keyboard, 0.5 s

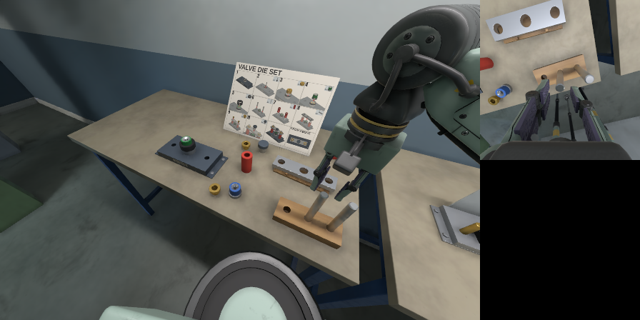R 194 285 199, 0 100 0, 71 0 -71, 37. Base. Head 10 46. Camera 470, 0 72 70, 100 0 0

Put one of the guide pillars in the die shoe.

> a1 f10 s1 x1
